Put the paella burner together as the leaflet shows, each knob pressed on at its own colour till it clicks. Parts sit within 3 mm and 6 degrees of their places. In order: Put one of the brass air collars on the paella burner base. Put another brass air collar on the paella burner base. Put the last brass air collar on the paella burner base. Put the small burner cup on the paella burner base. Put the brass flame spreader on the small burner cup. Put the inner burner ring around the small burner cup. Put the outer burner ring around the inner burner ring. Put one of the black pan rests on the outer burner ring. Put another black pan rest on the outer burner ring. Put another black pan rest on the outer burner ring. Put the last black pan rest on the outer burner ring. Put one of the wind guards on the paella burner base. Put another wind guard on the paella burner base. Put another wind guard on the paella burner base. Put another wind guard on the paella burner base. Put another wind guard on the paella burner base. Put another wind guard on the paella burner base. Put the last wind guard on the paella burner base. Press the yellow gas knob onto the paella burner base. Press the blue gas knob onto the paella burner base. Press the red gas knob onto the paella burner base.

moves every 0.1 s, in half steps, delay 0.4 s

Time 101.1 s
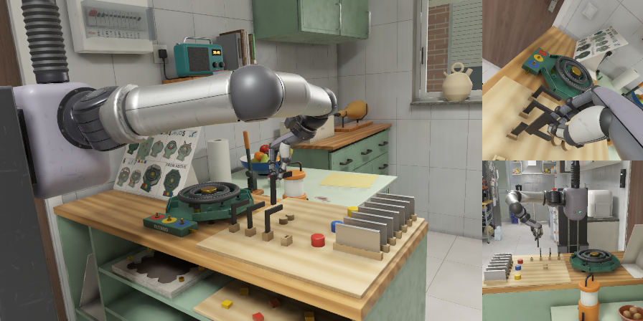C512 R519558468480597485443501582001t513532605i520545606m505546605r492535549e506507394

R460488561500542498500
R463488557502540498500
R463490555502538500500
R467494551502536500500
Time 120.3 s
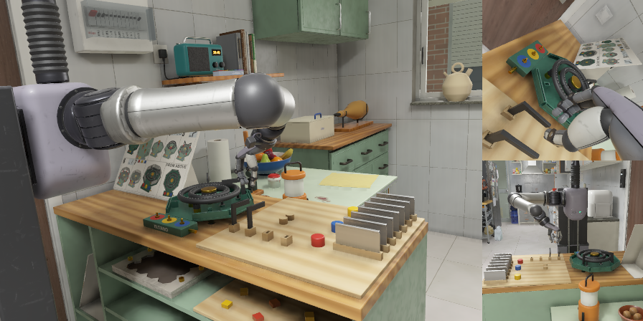C512 R502567481499600500431499573018t513524605i520554605m506554605r492534555e507511395

hold
R498500500
hold
hold
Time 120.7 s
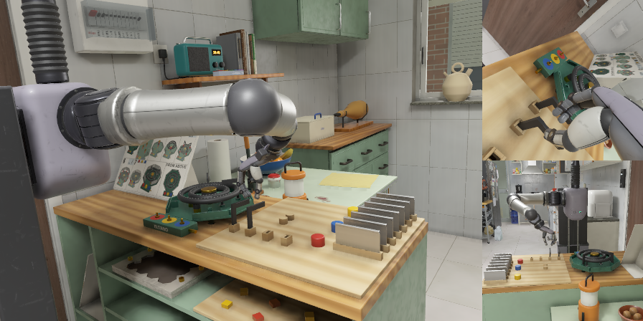C512 R504572473500600500423500564018t513524605i520554605m506554605r492534555e505513391

hold
R498500502
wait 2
R497506508
R499512514
R499526514502498500500
R499536512
R499538506
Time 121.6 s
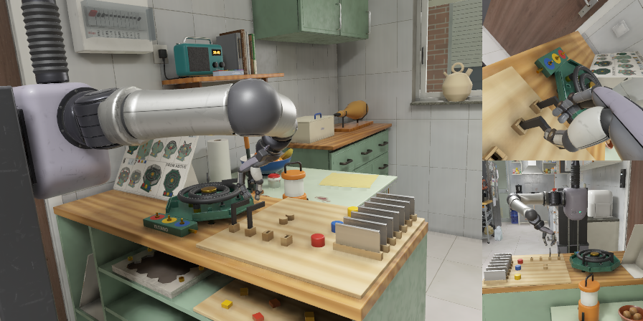C512 R504573473500600500423501564018t513524605i520554605m506554605r492534555e505513391

R500532502500500500500
R498520500
R498510500
hold
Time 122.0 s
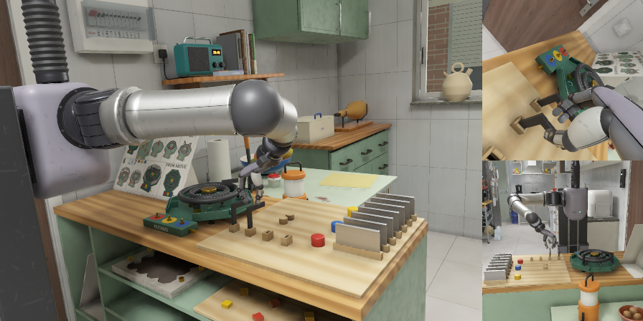C512 R504578475500600500423500564018t513524605i520554605m506554605r492534555e506513393

hold
hold
Rt500506500i500496501m500495500
hold
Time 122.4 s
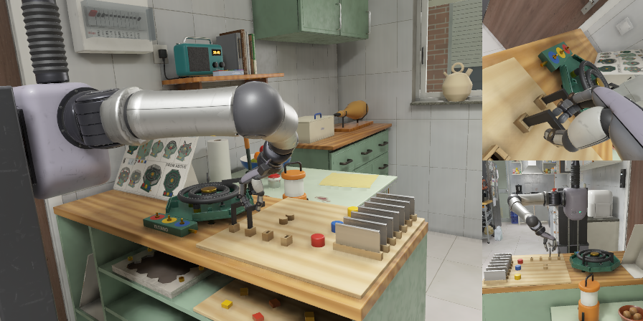C512 R504581475500600500423500564018t513524605i520554605m506554605r492534555e506514395

Rt500506500i500495500m500495500
Rt500506500i500493500m500495500
Rt500506500i500493500m500495500
Rt500506500i500493500m500495500
R498488502t500504498i499497498m500498499
R498470502t501510496i498495498m499497498r500500499
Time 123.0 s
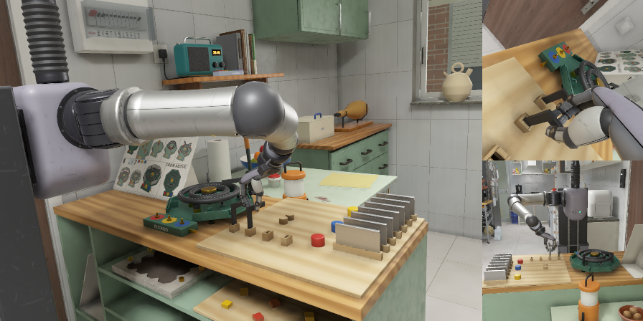C512 R504581475500600500423500564009t513529605i520551606m506550605r492534555e506514395

R493440505500498500500t501516493i498494496m499495496r500500497
R485410515502492500500t502517493i498493497m499494496
R467392531502478500500t502516494i498492497m499493497
R447392553502462498500t502514495r500500498e515474552
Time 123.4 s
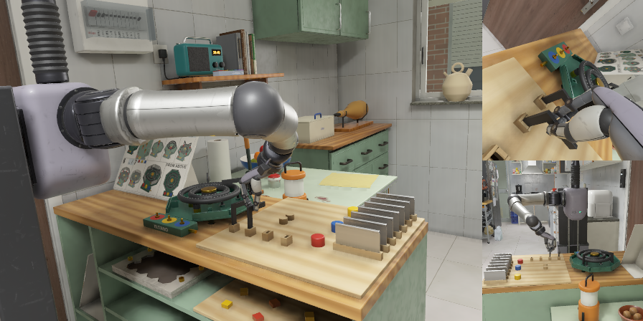C512 R504581475500600500423500564003t513531606i521546607m506546606r492534555e506514395

R429410574504448498500i498491497m500492497r500500498
R415440589504438498500
R407470596506434501500r500500498
R403498597506432501500
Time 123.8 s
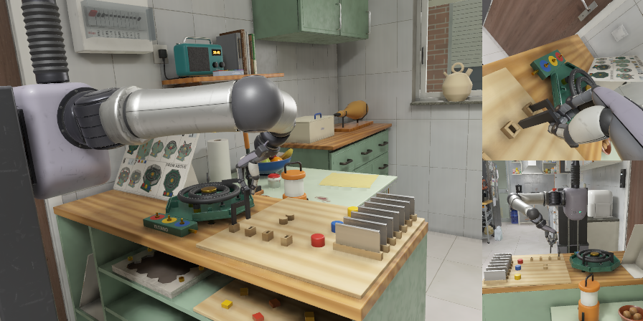C512 R502568477500600501420499560001t513533604i520547606m505547605r492534553e506511395

R407526594506434503500
R416550585506440503500t502515494r500501498
R434564564506454503500
R458566540504472500500e488540563
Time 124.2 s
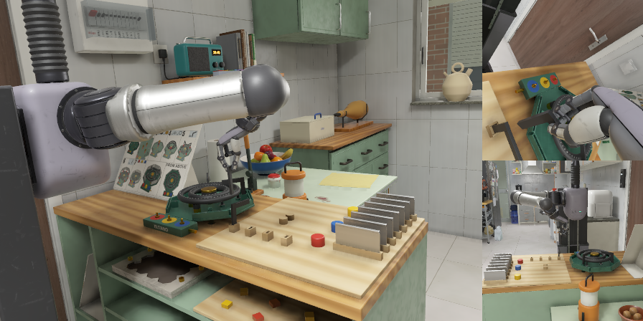C512 R489556491500600503405499531001t512532605i520546606m506546605r492534551e510506412

R478552518e491530533
R491530505502496500500r500501499
R496512500
hold
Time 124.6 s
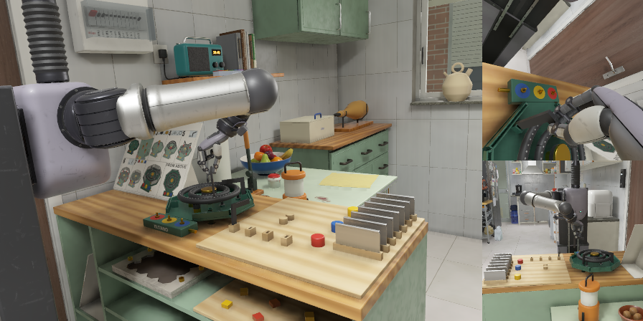C512 R475563505497600506400497496001t513532605i520546606m506546605r492535548e508508435

hold
hold
hold
R498500498502502502500
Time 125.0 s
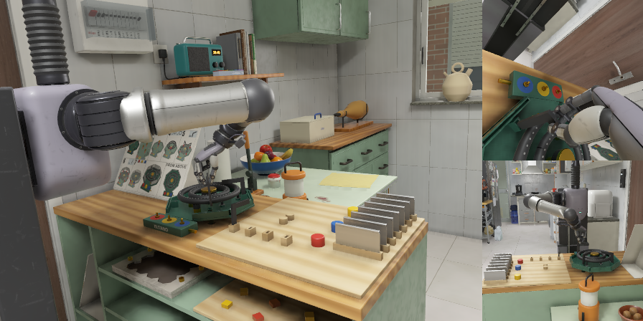C512 R473570508496600507401497490001t513532604i520546606m506546605r492536547e507512439

R498500498503506510500
R498504496503508512500
R498508498
R498510498
R498510500
R498510500
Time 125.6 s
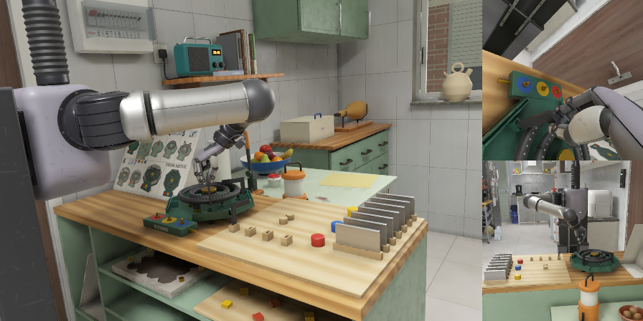C512 R472570507495600508401495491001t513532604i520546606m506546605r492536547e507512438

R498512500
R496512500
R496512500
R498512500
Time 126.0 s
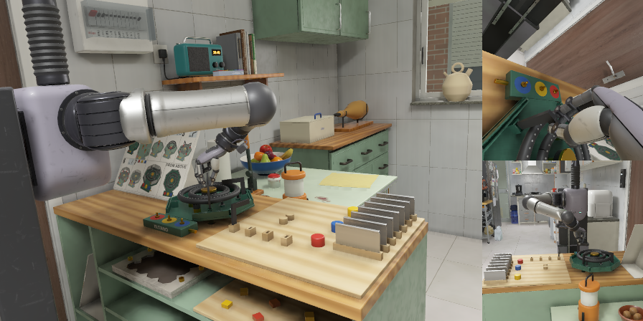C512 R472572507491599509401491494001t513532604i520546606m506546605r492536547e508514437

R498512500
R498510500
R498510502
R498508502
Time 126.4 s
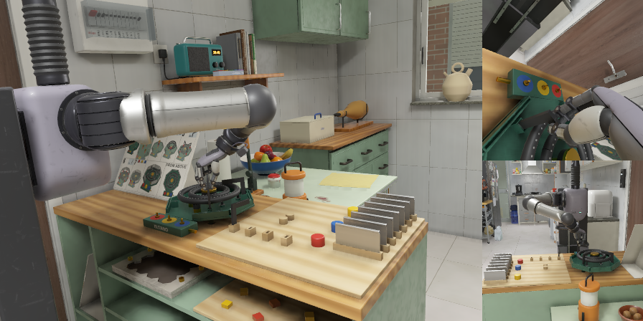C512 R472574507491599509401491494001t513532604i520546606m506546605r492536547e508515437

hold
hold
hold
Rt502511496i499494498m499494497
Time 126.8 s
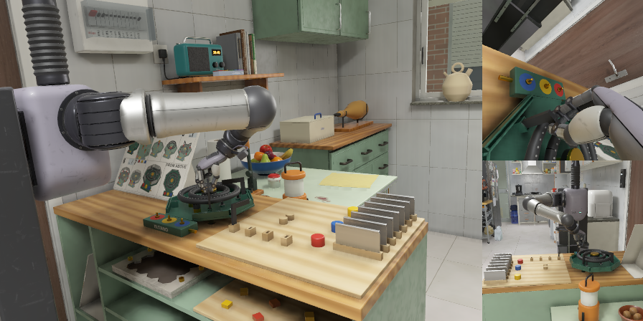C512 R473576507491599509401491494001t513532604i520546606m506546605r492536547e507516437

Rt501504499i500498499m500498499
R498496500t500499500i500501500m500501500
R498494500t500498500i500502500m500502500
R498490500t500497500i500503500m500503500
R496484500t500496500i499504500m500504500
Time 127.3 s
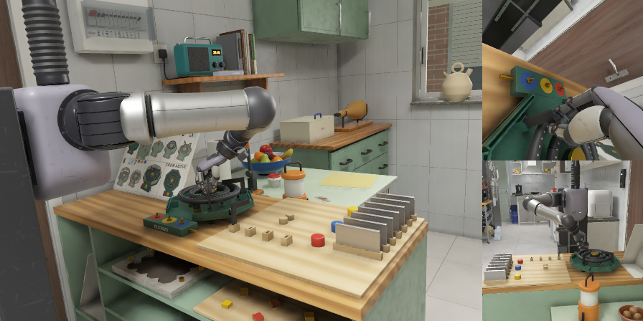C512 R473577507491599509401491494001t513532604i520546606m506546605r492536547e507516437

R498472498t500494500i499508500m500507500r500499504
R503458494500506500500i499506500m500505500
R514446477498520498500r500499504
R528444460496536498500m499501500r500499504
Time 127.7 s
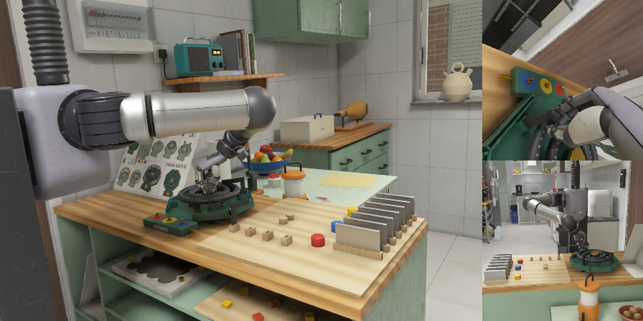C512 R473576507491599509401491494006t513530605i521548606m506549606r492536547e507516437

R544454442492550495500r500499504e514476397
R550468432492558495500e509484384
R555484429490562495500r500500502e503494386
R555500429490562497500
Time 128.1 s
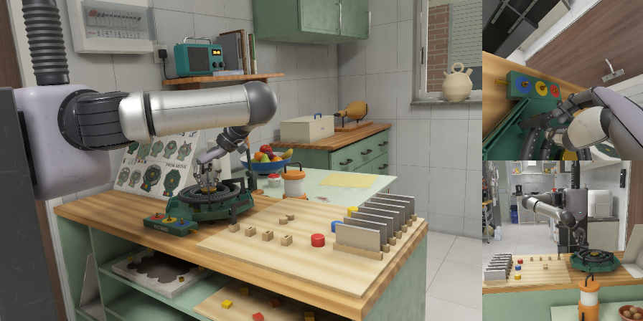C512 R473570506492599509400492497018t512524605i520555606m506555606r492535551e508513434

R552518433490562497500
R550534436490558499500
R539542451492544499500
R525544468494530499500
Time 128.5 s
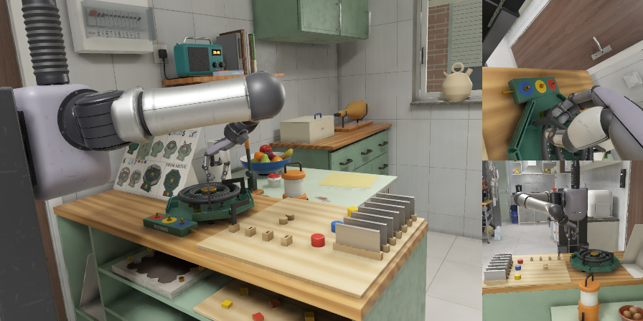C512 R482564495497600507404495529018t512524605i520555606m505555606r492534555e510509416

R511532485
hold
hold
hold
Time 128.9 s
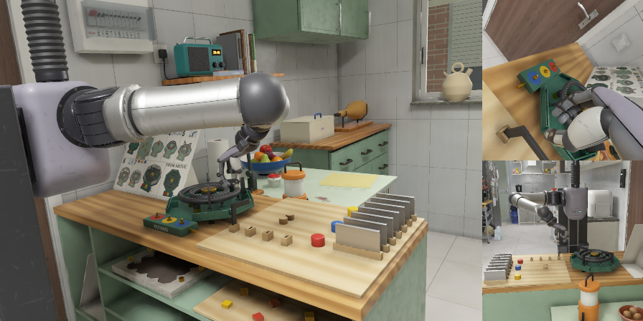C512 R491569485499600502419498559018t512524605i520555606m505555606r492534555e508511401

hold
R502506502
R503516506500498498500
R503528506
